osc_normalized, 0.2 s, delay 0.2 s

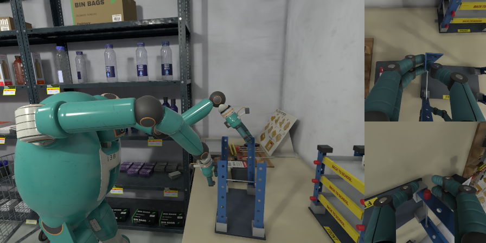R 563 106 70, 26 55 -79, 8 81 58, 22, tips 0 -20 145, 12 19 147, -12 19 147. L 724 106 255, 60 -8 -80, -14 -99 -1, 0, tips 0 6 144, 12 -6 145, -12 -6 146. Base. Camera 507 -781 539, -9 97 -21, 100 8 -3

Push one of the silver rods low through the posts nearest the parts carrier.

[0.000, 0.000, 0.000, 0.000, 0.000, 0.000, 0.65, 0.000, 0.000, 0.000, 0.000, 0.000, 0.000, 0.000, 0.000, 0.000, 0.016, -0.005, 0.045, 0.000, 0.000, 0.000, 1.00, 0.000, 0.088, 0.038, 0.000, -0.069, 0.025, 0.000, -0.069, 0.025, -0.002, 0.000, 0.000]
